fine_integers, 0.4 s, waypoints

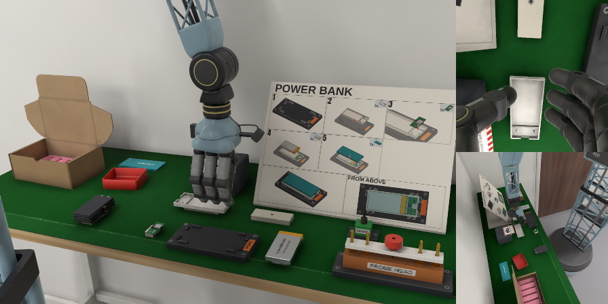R 500 -342 63, 0 1 -100, -93 36 1, 39, tips 0 -33 176, 30 30 178, 0 30 178, -30 30 178. Camera -477 -400 540, 93 4 -37, 2 -100 -5
50036,-34212,6264,-17747,25917,140,3936,0,-3252,17579,3034,3015,17815,0,3014,17815,-3034,3013,17815

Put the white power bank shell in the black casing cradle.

50501,-34073,5385,-17762,25906,128,3896,0,-3268,17581,3034,3009,17817,0,3009,17817,-3034,3009,17817
